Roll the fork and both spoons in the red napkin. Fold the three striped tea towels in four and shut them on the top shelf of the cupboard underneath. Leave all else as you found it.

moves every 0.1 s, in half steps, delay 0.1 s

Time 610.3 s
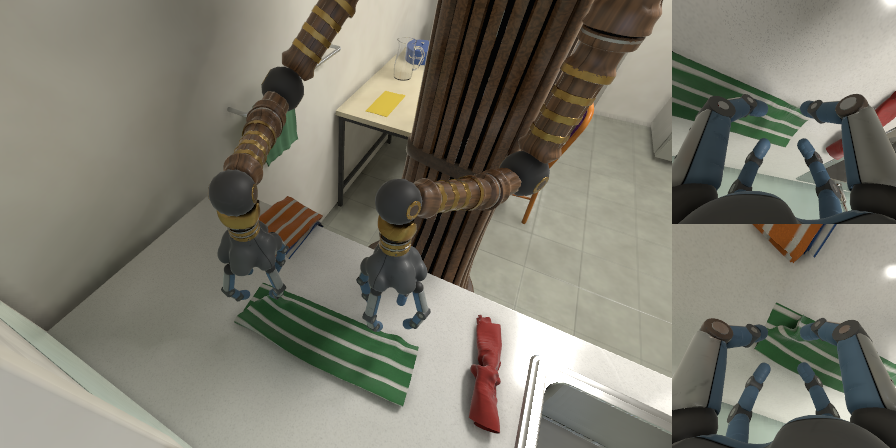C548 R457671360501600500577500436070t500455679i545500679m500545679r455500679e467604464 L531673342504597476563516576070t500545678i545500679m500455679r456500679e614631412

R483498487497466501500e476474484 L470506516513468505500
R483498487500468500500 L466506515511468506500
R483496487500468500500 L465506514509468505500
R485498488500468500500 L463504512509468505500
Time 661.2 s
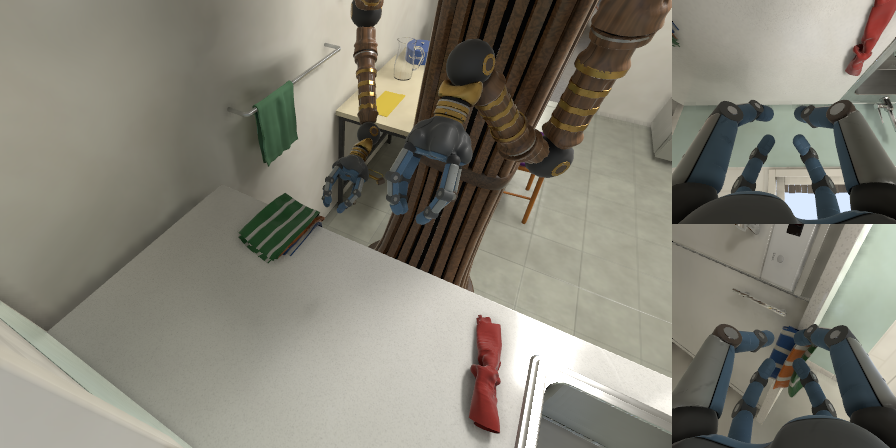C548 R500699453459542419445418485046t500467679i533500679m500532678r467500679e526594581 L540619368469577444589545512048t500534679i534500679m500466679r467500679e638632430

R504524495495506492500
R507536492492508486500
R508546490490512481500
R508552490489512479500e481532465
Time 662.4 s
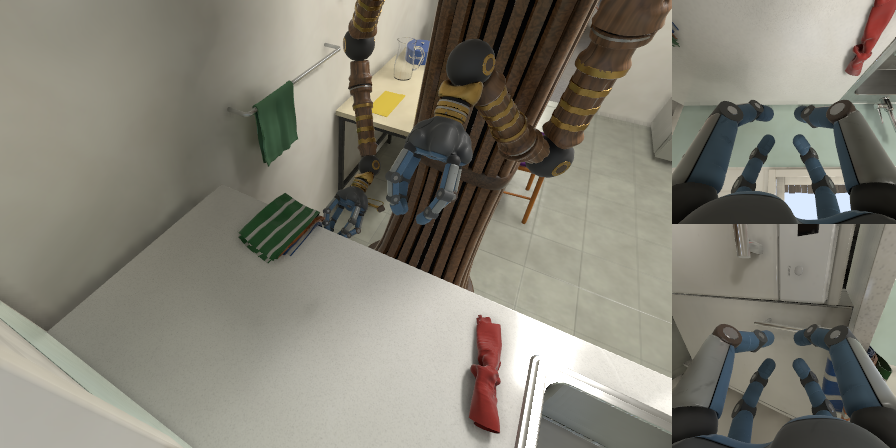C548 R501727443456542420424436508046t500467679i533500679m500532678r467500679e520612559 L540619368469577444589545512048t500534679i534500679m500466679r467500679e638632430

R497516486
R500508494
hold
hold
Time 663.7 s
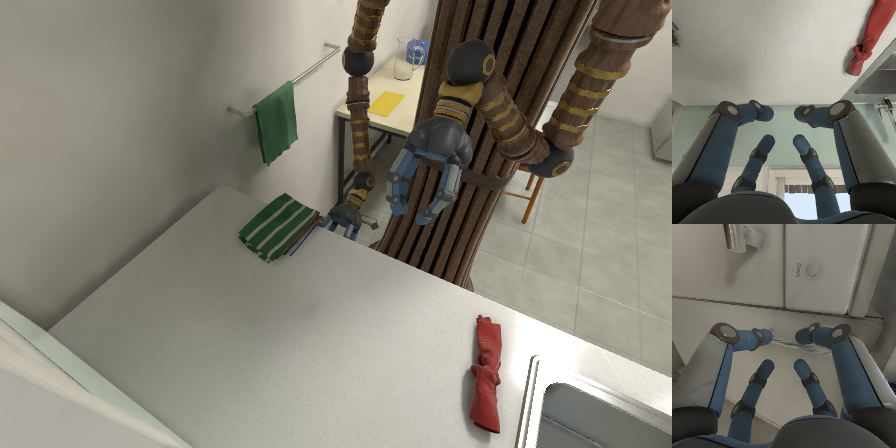C548 R495736430456542421424436508052t500464679i536500679m500535679r464500679e519621545 L540619368469577444589545512048t500534679i534500679m500466679r467500679e638632430

R490508481
R494506487
hold
hold
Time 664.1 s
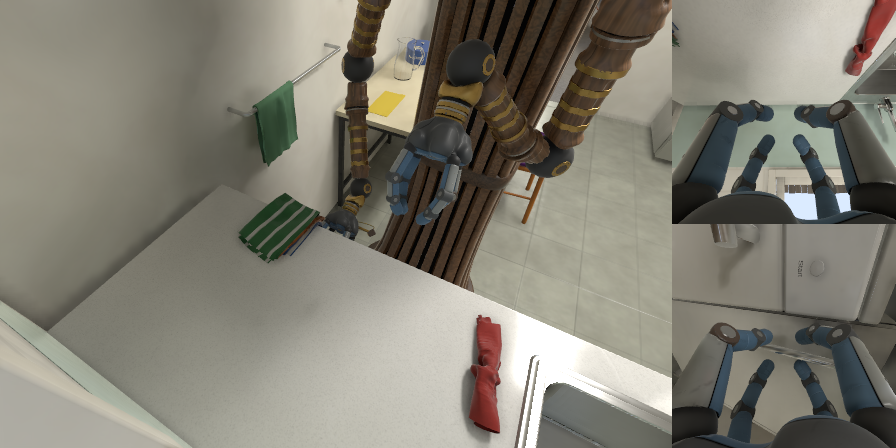C548 R493738426456542421424436508052t500464679i536500679m500535679r464500679e519623540 L540619368469577444589545512048t500534679i534500679m500466679r467500679e638632430

hold
R497504492t500502499i497500499m500498499r503500499
R493508485t500508497i489500496m500489496r511500496
R493508480t500503499i496500499m500497499r504500499
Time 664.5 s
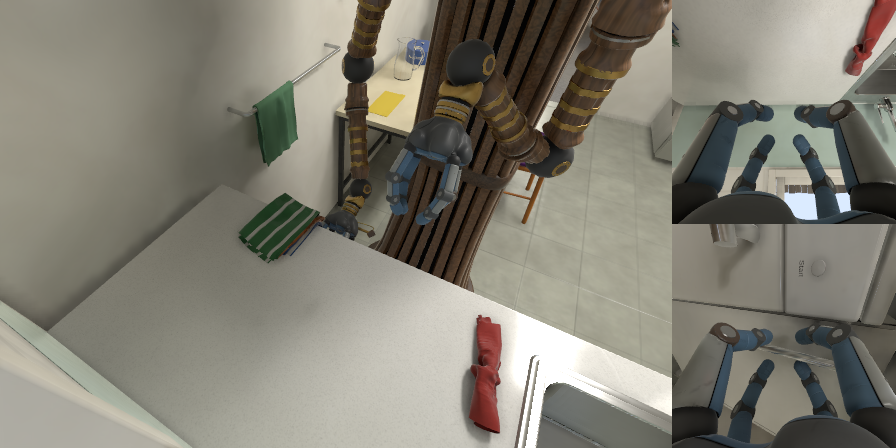C548 R492738426456542421424436508052t500464679i536500679m500535679r464500679e519623539 L540619368469577444589545512048t500534679i534500679m500466679r467500679e638632430

R492508482t500508497i488500495m500488495r512500495
R496504488t500496501i504500502m500505502r496500502
Rt500497502i505500503m500505503r495500503
R501500503500502500500
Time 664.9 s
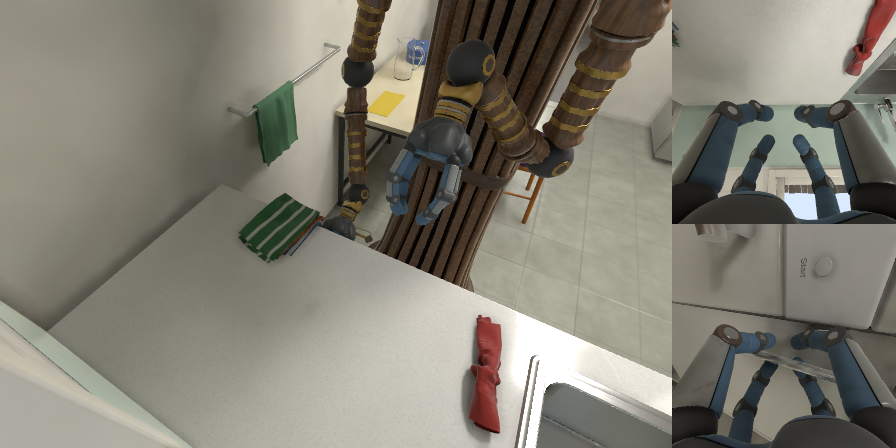C548 R490740421456542421424436508036t500471676i526500675m500526675r474500675e519625535 L540619368469577444589545512048t500534679i534500679m500466679r467500679e638632430

hold
Rt500502500i498500500m500498500r502500500
Rt500505500i495500500m500495500r505500500
Rt500505500r506500500
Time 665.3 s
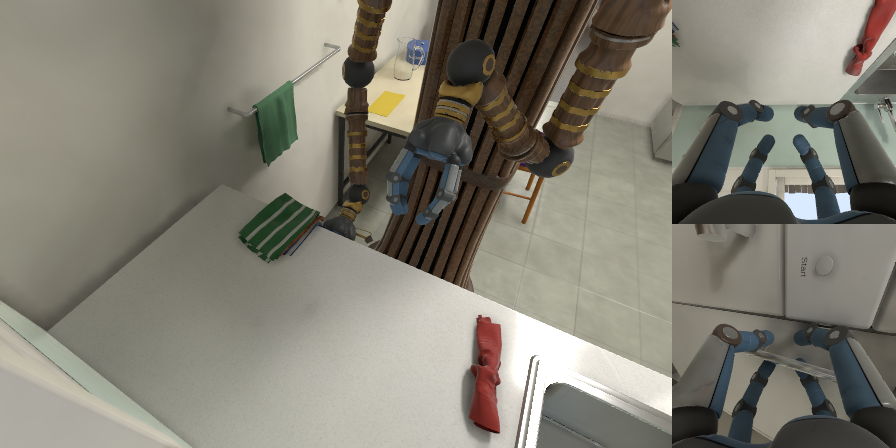C548 R490740421455542421424436509045t500467679i532500679m500532679r468500679e519625535 L540619368469577444589545512048t500534679i534500679m500466679r467500679e638632430

Rt500505500i495500500m500495500r505500500
Rt500505500i494500500m500495500r506500500
Rt500505500m500495500r506500500
Rt500505500i494500500m500495500r506500500
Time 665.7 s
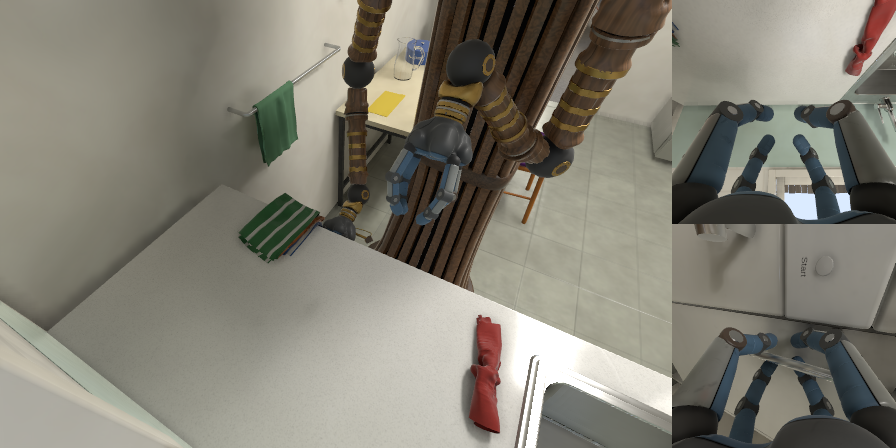C548 R490741421455542421424436509033t500474679i526500679m500526679r474500679e519625535 L540619368469577444589545512048t500534679i534500679m500466679r467500679e638632430

Rt500505500i494500500m500495500r506500500
R502498501t500505500i494500500m500495500r506500500
Rt500505500i494500500m500494500r506500500
Rt500505500i494500500m500494500r506500500
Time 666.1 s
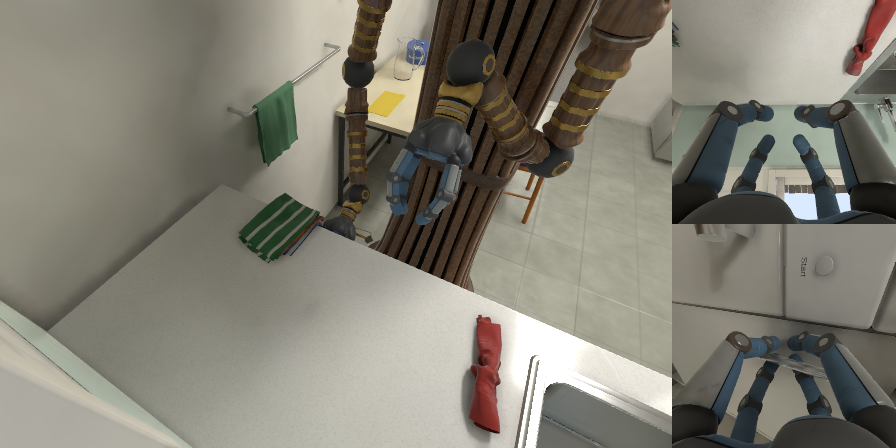C548 R490740421455542421424436509021t500480679i519500679m500521679r481500680e519625535 L540619368469577444589545512048t500534679i534500679m500466679r467500679e638632430

Rt500505500i494500499m500494499r507500499
Rt500505500i493500499m500494499r507500499
Rt500505500i494500500m500494500r507500499
Rt500505500i495500500r507499499
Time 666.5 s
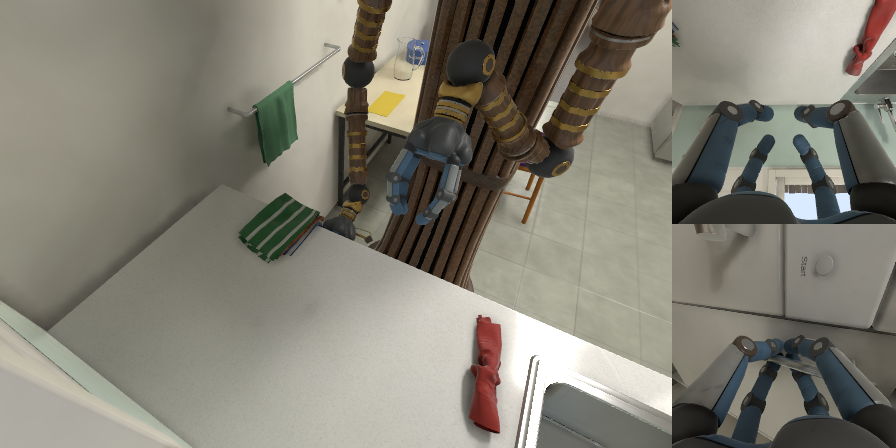C548 R490740421455542421424436509009t500486679i513500679m500514679r486501680e519625535 L540619368469577444589545512048t500534679i534500679m500466679r467500679e638632430

Rt500501500i494500500m500495500r507499499
Rt500500499i494500499m500493499r507499498
Rt500508495i488500493m500488493r514499492
Rt500521487i472500479m500472480r530499478
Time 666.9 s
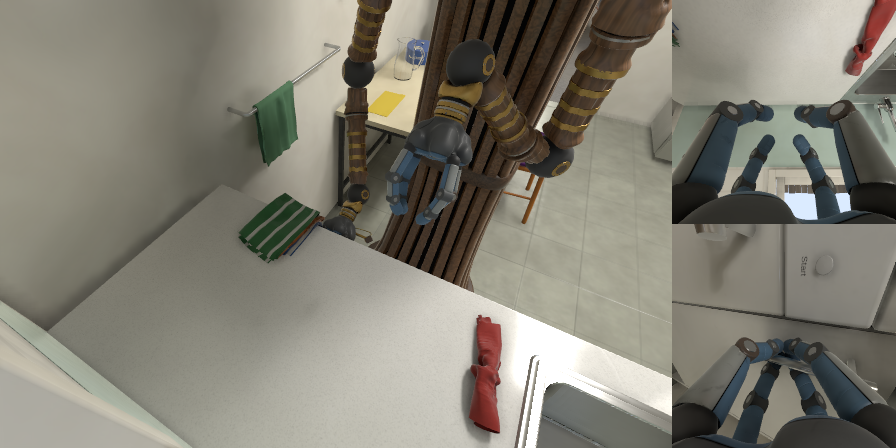C548 R490740421455542421424436509006t500486680i511499681m500512681r488501682e519625535 L540619368469577444589545512048t500534679i534500679m500466679r467500679e638632430

Rt500531479i459501464m500459465r544500463
Rt500532477i457501461m500457462r546500460
Rm500458463r544500461
Ri458500463
Rm500459464
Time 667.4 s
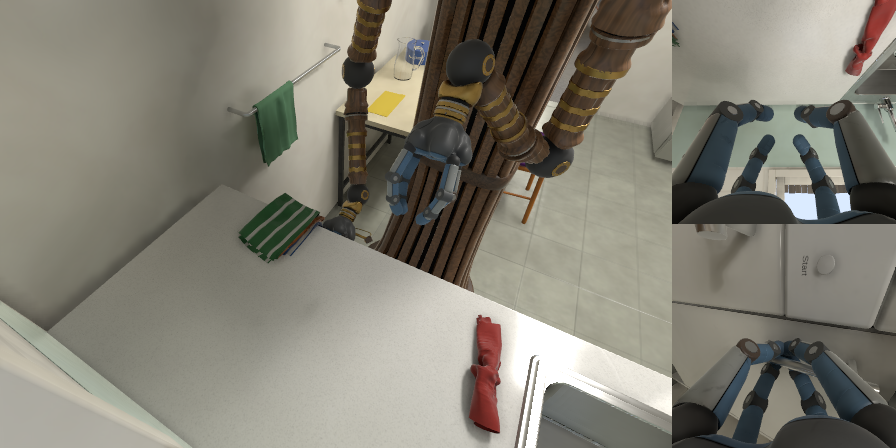C548 R490741421455542421424436509000t500490678i508500679m500510678r491500679e519625535 L540619368469577444589545512048t500534679i534500679m500466679r467500679e638632430

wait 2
R506496507
R510496514500498500500
R511496521
R513496528500498500500
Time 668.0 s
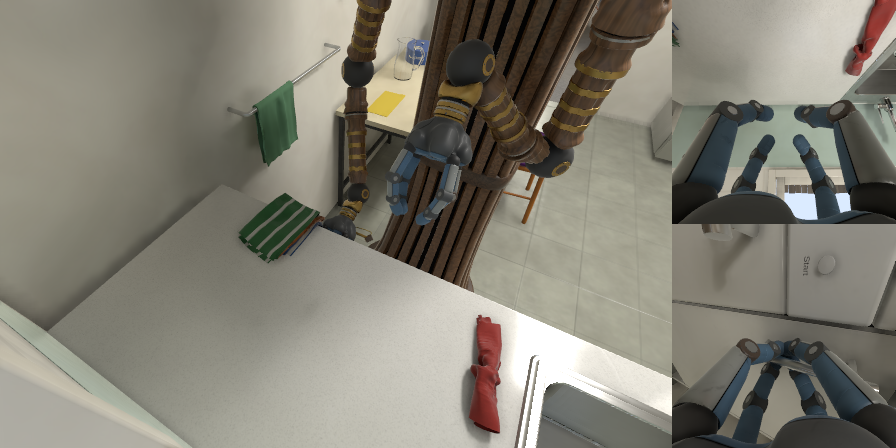C548 R490741423456542421424436508000t500490678i508500679m500509678r491500679e519624535 L540619368469577444589545512048t500534679i534500679m500466679r467500679e638632430

R515496534500498500500
R514496535500496500500
R513496533e486490520
R511496528
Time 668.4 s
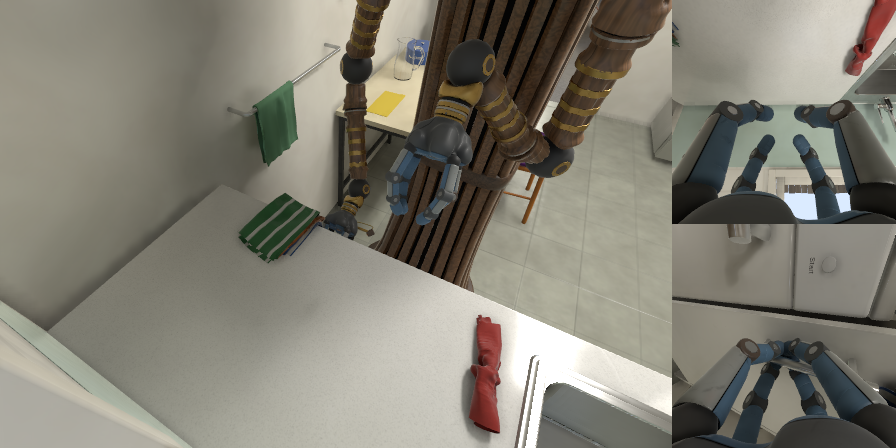C548 R493741429458542420424436506000t500490678i508500679m500509678r491500679e518623539 L540619368469577444588545512048t500534679i534500679m500466679r467500679e638632430

R508496518
R506496513
R503496508500498500500
hold
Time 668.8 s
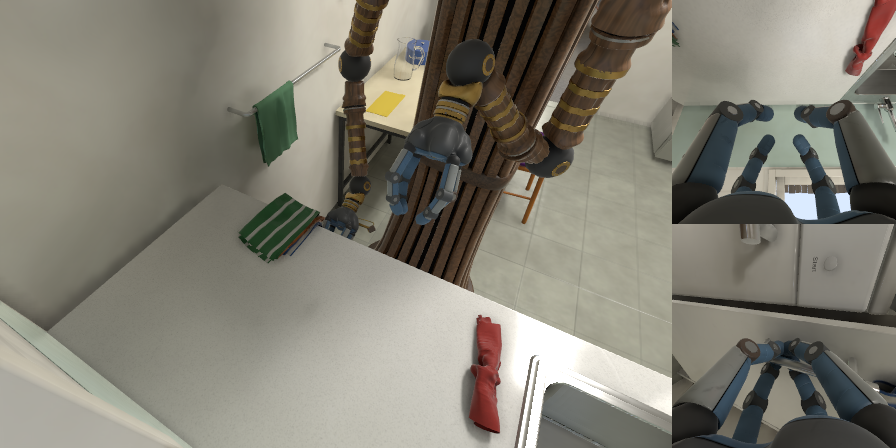C548 R494741432458542420424436506000t500490678i508500679m500509678r491500679e516622541 L540619368469577444589545512048t500534679i534500679m500466679r467500679e638632430

hold
R503498508
R506498513
R507496520
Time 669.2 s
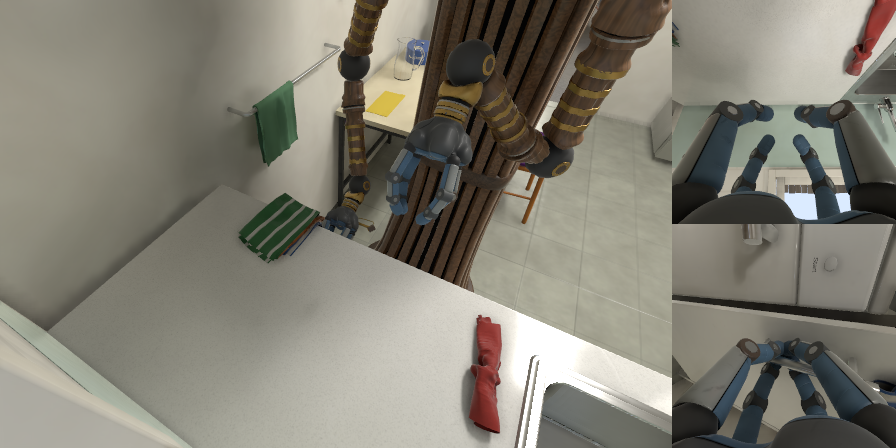C548 R494741433459542419423436506000t500490678i508500679m500509678r491500679e516622541 L540619368469577444589545512048t500534679i534500679m500466679r467500679e638632430

R508496524500498500500
R509498527
R507498526500498500500t500525482i463500470m500465471r538500469
R507498526500498500500t500520487i471500478m500472479r531500478
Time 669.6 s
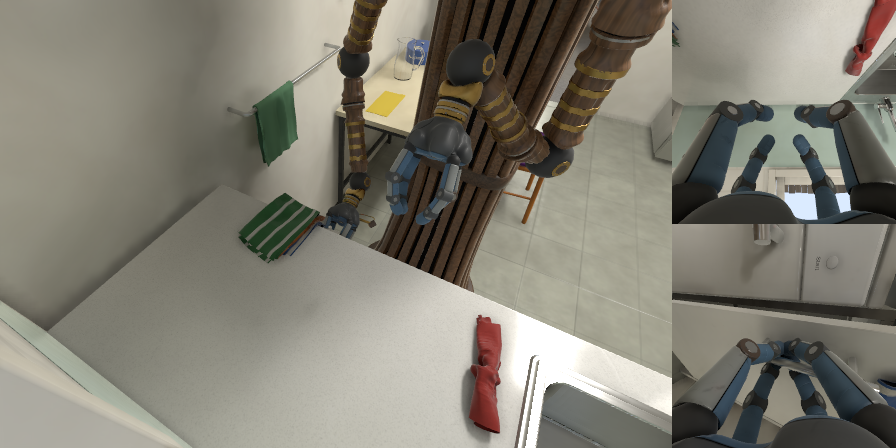C548 R495741438460542419423436505000t500490678i508500679m500509678r491500679e515620544 L540619368469577444589545512048t500534679i534500679m500466679r467500679e638632430

R507498526500498500500t500514491i478500485m500479486r523500485
R505498526500498500500
R506498524i478500485m500479486
R504498523500498500500t500515491
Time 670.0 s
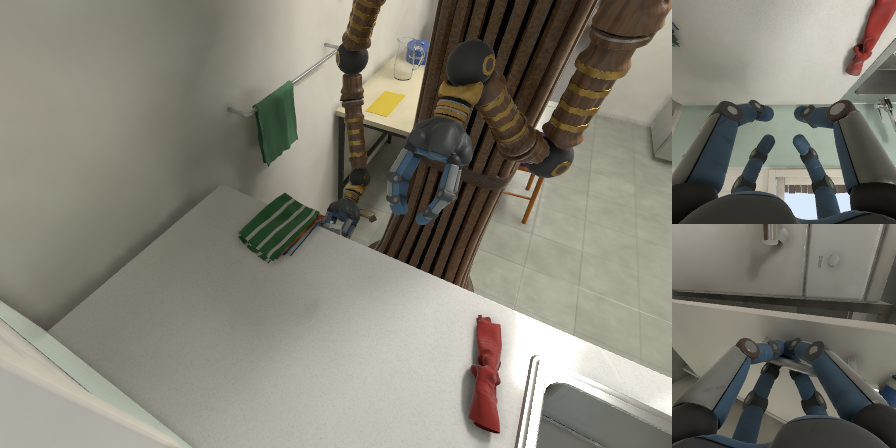C548 R496740443461542418423436504002t500489679i509500679m500510679r491500680e514619547 L540619368469577444589545512048t500534679i534500679m500466679r467500679e638632430

R504498519
R503498514500498500500
R503500510
Re492498499
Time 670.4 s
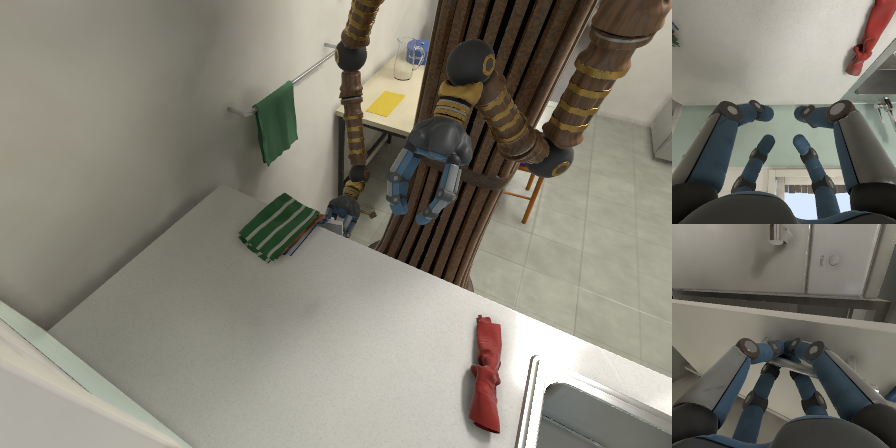C548 R497740447462542418423436503002t500489679i509500679m500510679r491500679e513617549 L540619368469577444589545512048t500534679i534500679m500466679r467500679e638632430

hold
hold
R503498508
R504498517
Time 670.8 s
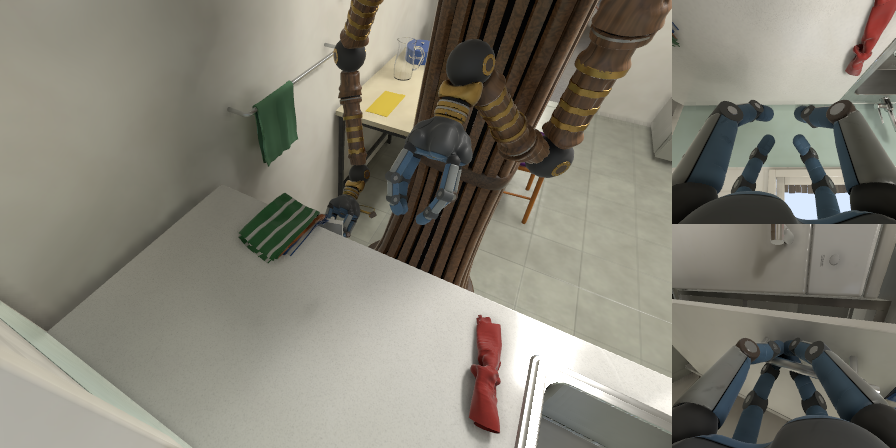C548 R497740447462542418423436503002t500489679i509500679m500510679r491500679e512617549 L540619368469577444589545512048t500534679i534500679m500466679r467500679e638632430

R504500529501498503500t500517490i476500483m500476484r525500483
R504498536499496502500t500515491i478500485m500479486r523500485
R502498539500496500500t500517490i476500483m500477484r525500483
R503500537500496500500t500516491i477500485m500478486r524500484
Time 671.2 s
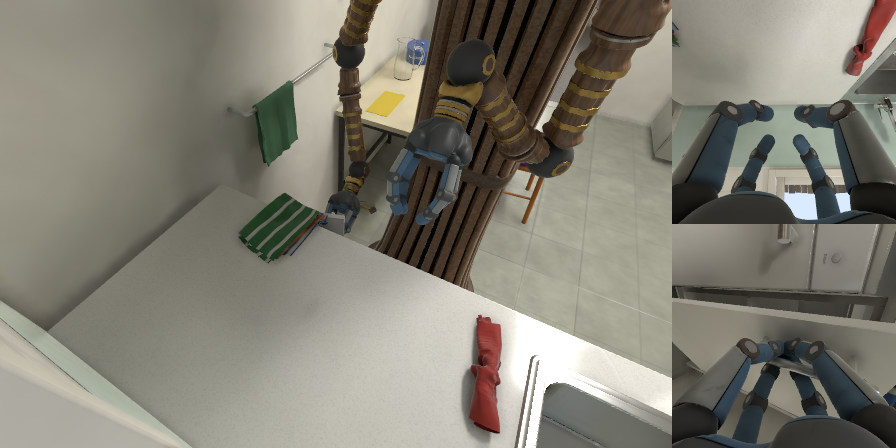C548 R497740454463542417423436501002t500489679i509500679m500510679r491500679e511616551 L540619368469577444589545512048t500534679i534500679m500466679r467500679e638632430

R503500537500496500500t500515491i478500485m500479486r523500485
R500498539
R498498538500498500500
R498500538500496500500e483490506
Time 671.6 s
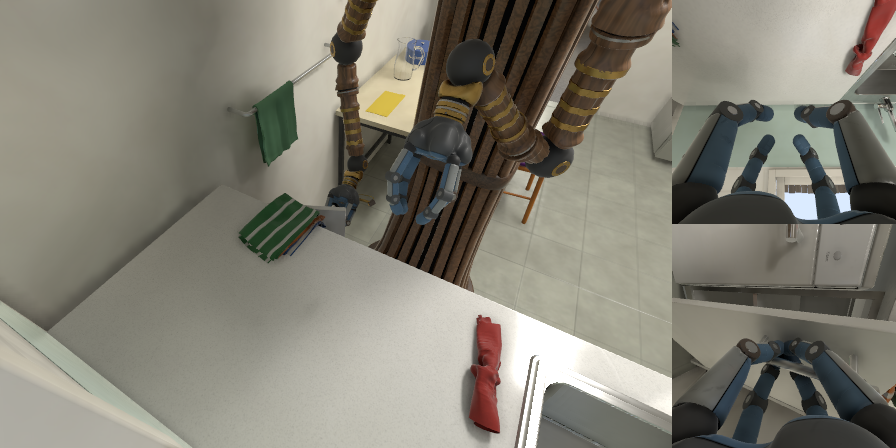C548 R497740462465542416423436500002t500489679i509500679m501511679r491500679e509613554 L540619368469577444589545512048t500534679i534500679m500466679r467500679e638632430

R498500538e481492506
R497500537499496502500t500518489i473500482m499474483r527500481e486492508
R497498537499496502500t500521486i469500478m499470479r531500477e491492507
R497498537500496500500t500520487i470500479m500471480r530500478
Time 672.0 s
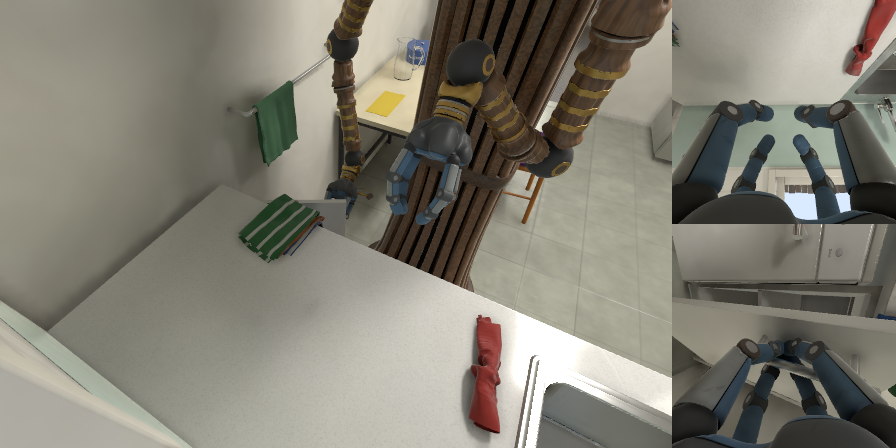C548 R496740471468542415423436497001t500490679i509500679m500510679r491500679e506612556 L540619368469577444589545512048t500534679i534500679m500466679r467500679e638632430

R497498537t500521486i470500477m500470478r531500477
R495500536500498500500t500523484i466500474m500466475r535500473
R495500536500496500500t500520486i470500477m500470478r531500477
R495500536500496500500t500523484i466500474m500467475r535500473
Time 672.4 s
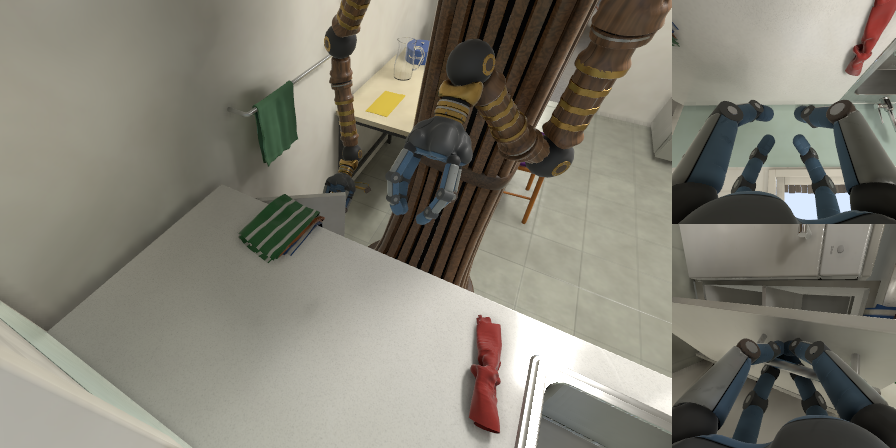C548 R495740478469542415423436496001t500490678i509500679m500510679r491500679e504610558 L540619368469577444589545512048t500534679i534500679m500466679r467500679e638632430

R492498538t500526481i462500469m500463470r539500468
R490498537499498502500t500528479i459500465m500459466r542500464
R490498531499496502500t500530478i457500463m500458464r543500462
R493500525500496500500
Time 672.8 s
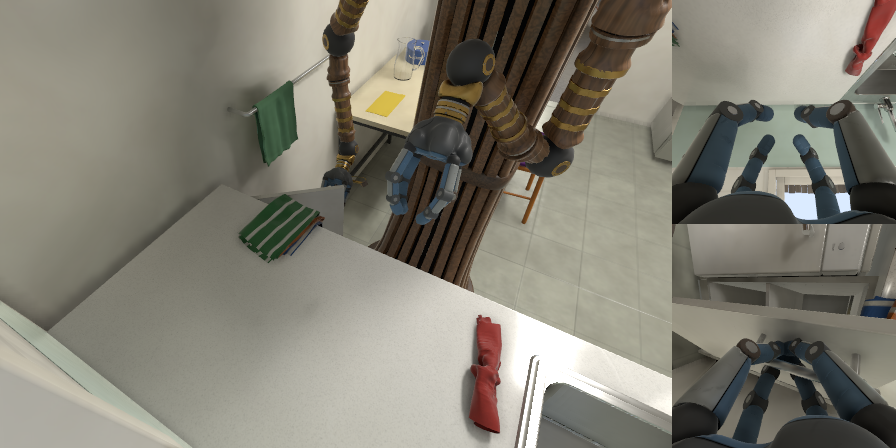C548 R493740486471542414423436494000t500490678i509500679m500510678r491501679e503608559 L540619368469577444589545512048t500534679i534500679m500466679r467500679e638632430

R495500518t500525482i463500470m499463471r538499469
R498500512t500528479i459500465m500460466r541499464
R500498504t500527480i460500466m500461467r541499465
R502498501t500528479i459500465m500460466r542499464
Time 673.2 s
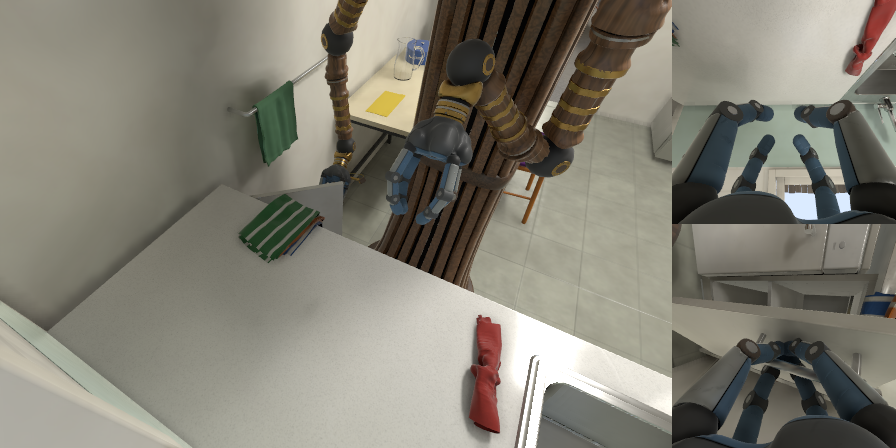C548 R492741490473542414423436493000t500490678i509500679m500510678r492501679e502608559 L540619368469577444589545512048t500534679i534500679m500466679r467500679e638632430

Rt500527480i460500466m500461467r541499465
Rt500522485i467500475m500467476r534499474
Rt500517490i474500482m500475483r526499482
Rt500514492i478500486m500479487r522500486
Ri478500485m500478486r523500485
R503500499t500516490i477500484m500477485r524500484
Ri475500483m500476484r525500483
hold
R501498498t500517490
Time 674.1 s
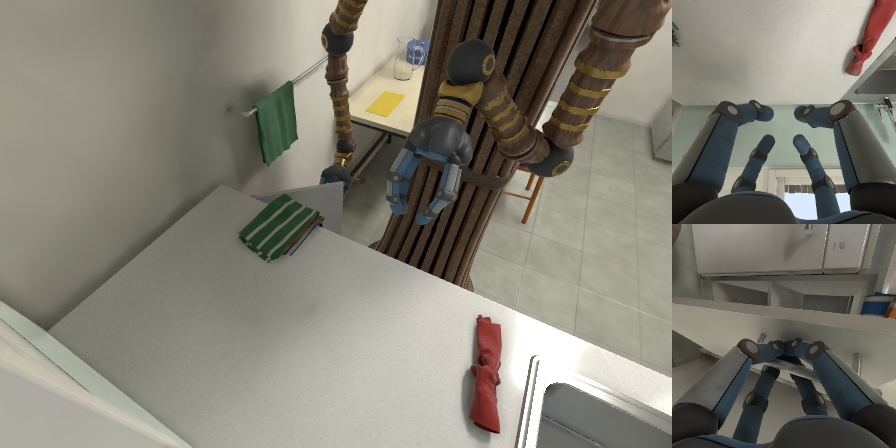C548 R492741490473542414423436493002t500489679i509500679m500511679r491500679e502608559 L540619368469577444589545512048t500534679i534500679m500466679r467500679e638632430

Rt500517489i474500482m500475483r526500482
R501498503i475500483
R498498510t500515491i477500485m500478486r523500485
R494500521t500516490i475500483m500476484r525500483
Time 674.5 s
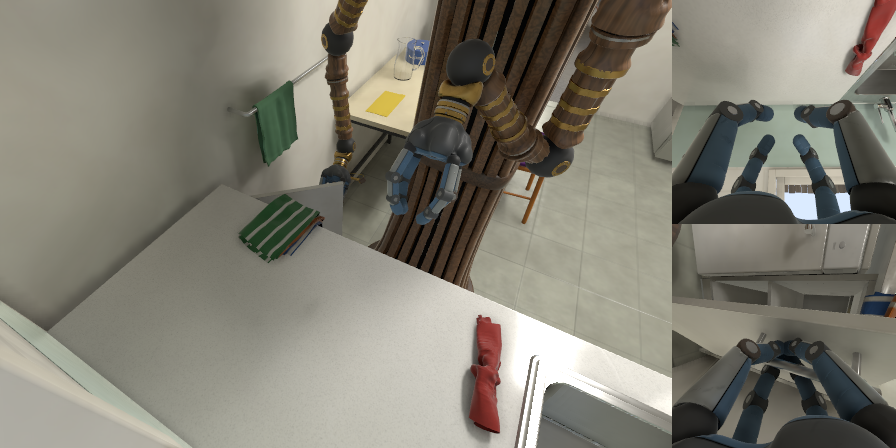C548 R492740491473542414423436493001t500490679i509500679m501511679r491500679e502608559 L540619368469577444589545512048t500534679i534500679m500466679r467500679e638632430

R489500528500498500500t500519488i471500480m500472481r529500479
R488500532t500522485i467500475m500468476r533500475e488498498
R487498534t500525482i464500471m500464472r537500470e490498498
R485498533t500528480i460500467m499461468r540500466
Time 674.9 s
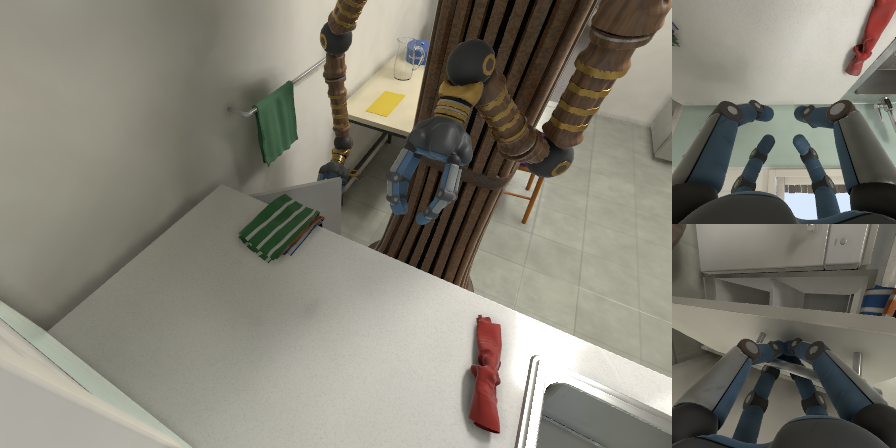C548 R489741497474542413423436492001t500490678i509500679m501510679r491500679e501607559 L540619368469577444588545512048t500534679i534500679m500466679r467500679e638632430

R486498531t500530478i457500463m499458464r543499462
R486500531502498501500t500525482i463499470m499464471r537499470
R486500531i463500470m500463471r538499469
R484498530499498502500t500528479i459500465m500460466r542499464
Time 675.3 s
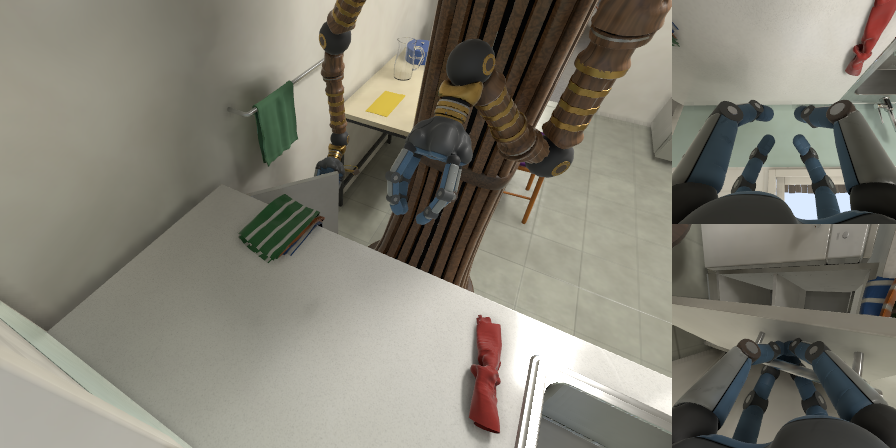C548 R486741504474543413423436491000t500490678i509500679m500510678r491500679e500607559 L540619368469577444588545512048t500534679i534500679m500466679r467500679e638632430

R482498530t500530478i457500463m500458464r543500462
R482500530
R482500530
R482498530
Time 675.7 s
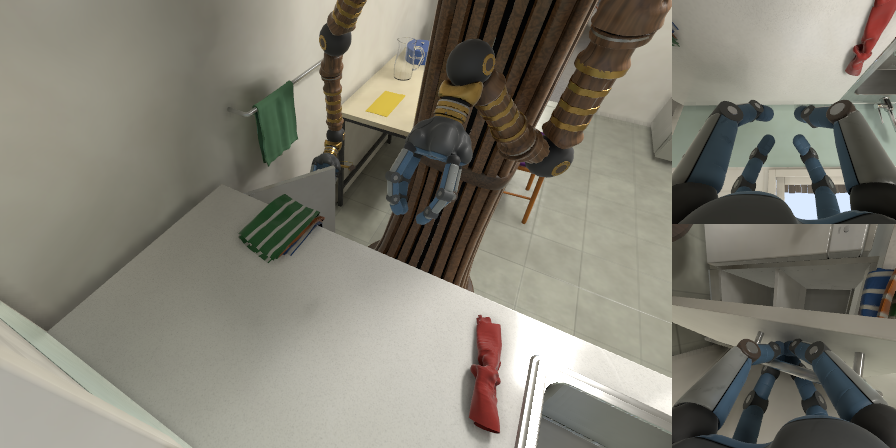C548 R481741511475542413424436491000t500491678i509500679m501510678r492501679e500608558 L540619368469577444589545512048t500534679i534500679m500466679r467500679e638632430

R483498528500498500500t500527480i461500467m499461468r540499466
R481498527t500524483i464500472m499465473r536499471
R479500528t500523484i465500473m500466474r535499472
R479500526t500518488i472500480m500472481r529499480
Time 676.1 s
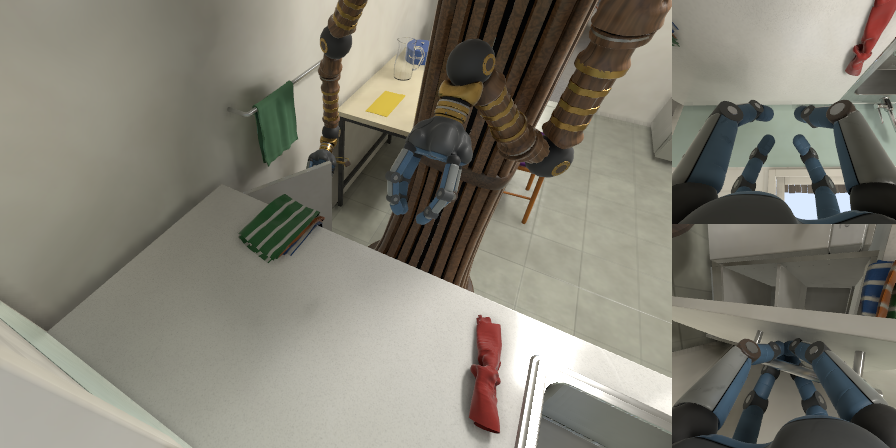C548 R477740517476542413424436490000t500490678i509500679m500510678r491501679e501609556 L540619368469577444589545512048t500534679i534500679m500466679r467500679e638632430

R483500521t500521486i468500476m500468477r533499476
R488498515t500524483i464500472m500465473r537499471
R491498512t500527480i460500467m500461468r540500466
R495498507500500500500t500530478i457500463m500458464r543500462
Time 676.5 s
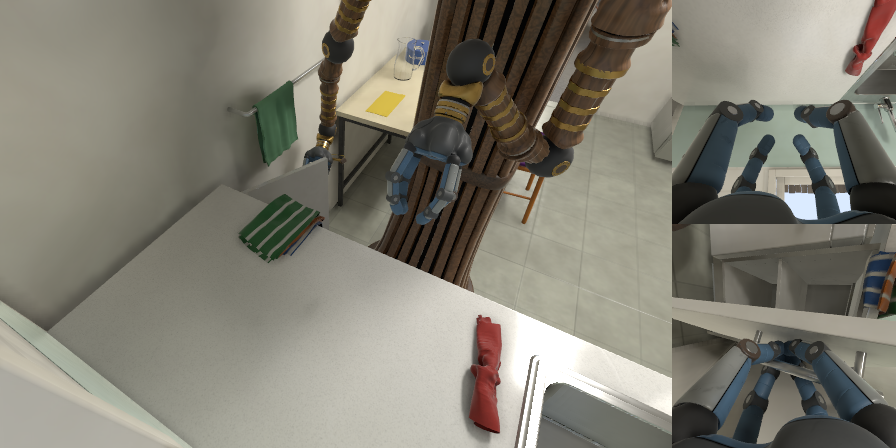C548 R473740521476542413424436490001t500490678i509500679m500510679r491500679e502612553 L540619368469577444589545512048t500534679i534500679m500466679r467500679e638632430

Rt500525482i463500470m500463471r538499469
Rt500520487i470500478m499471479r530499478
Rt500521486i468500476m499468477r532499476
Rt500517489i475500482m499475483r526499482
Rt500514491i478500485m500479485r522500484
R502498501t500500496i495500493m500494493r505500493
R501498503t500484501i514500499m500512499r486500499
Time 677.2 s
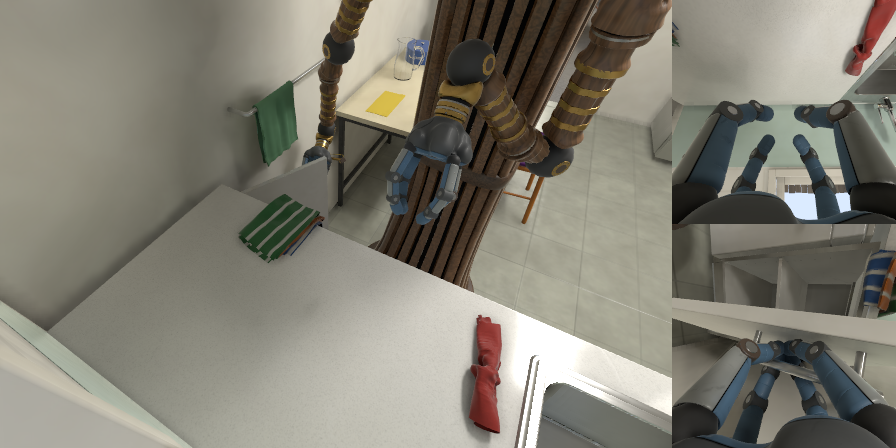C548 R473741522476542413424436490001t500490678i509500679m500511679r491500679e503613552 L540619368469577444589545512048t500534679i534500679m500466679r467500679e638632430

R501498503t500479502i520500500m500518501r480500500
R501498503t500484502i522500502
Ri520500502r488500502
R500496504
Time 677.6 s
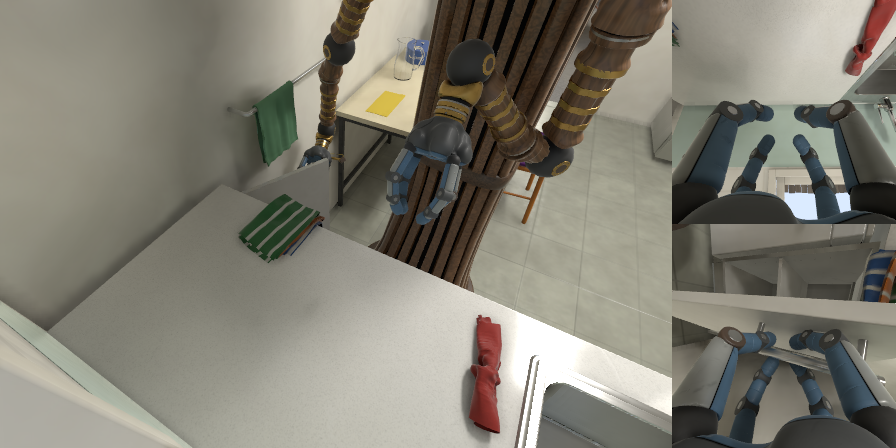C548 R473741523476542412424436490037t500470680i526500677m500527679r473500678e503613552 L540619368469577444589545512048t500534679i534500679m500466679r467500679e638632430

Rt500501499i511500502
R500498504i510499504
Rt500503498
R501498503t500504498i509499504
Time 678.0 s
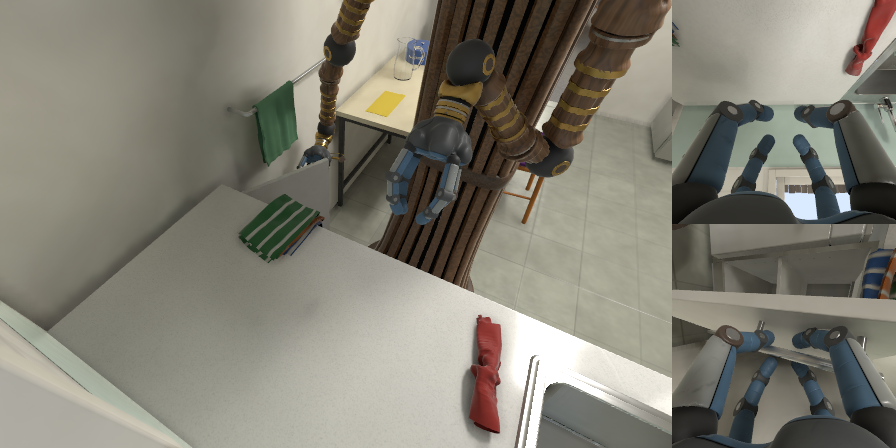C548 R472740523476542412423436491042t500467680i529501677m500529679r471500679e504613551 L540619368469577444589545512048t500534679i534500679m500466679r467500679e638632430

Ri509499504
Rt500505498
Rt500506497
Ri508499504
R503494508504500501500t500507497 L503498497
R506486517t500507497i508498503 L500494494499500502500
R510476530504504500500t500508497 L495488490497500503500
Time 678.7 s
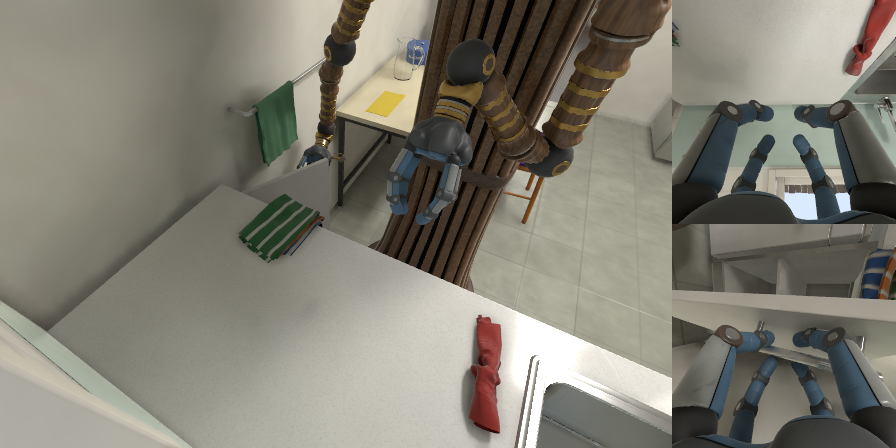C548 R473740524476542412424436491042t500468679i530501680m500529679r471500679e504613552 L540619368469577444589545512048t500534679i534500679m500466679r467500679e638632430

R520464538506506500500e471438570 L495484485
R525456542507508498500i505498501e473428575 L494482483495498502500
R533456536507510498500t500499500i497500499e487432572 L492482482494498504500
R540458524504510500500t500496502i494501498 L492482482
